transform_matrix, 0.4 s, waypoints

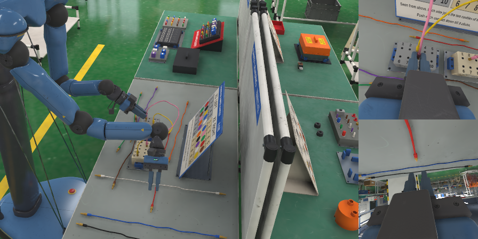R 640 -365 78, 3 -70 -71, 100 5 0, 16. L 516 96 103, 80 2 -60, 0 -100 -3, 8. Base. Camera 800 -1505 1189, -6 83 -56, 99 11 6
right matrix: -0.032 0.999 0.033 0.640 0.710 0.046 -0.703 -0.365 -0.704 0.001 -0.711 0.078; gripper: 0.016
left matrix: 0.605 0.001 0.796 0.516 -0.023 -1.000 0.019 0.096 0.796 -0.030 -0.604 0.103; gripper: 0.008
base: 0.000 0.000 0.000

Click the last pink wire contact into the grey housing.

right matrix: -0.032 0.999 0.033 0.640 0.711 0.045 -0.702 -0.365 -0.703 0.001 -0.711 0.078
left matrix: 0.561 0.002 0.827 0.524 0.002 -1.000 0.001 0.098 0.827 0.001 -0.561 0.094; gripper: 0.000
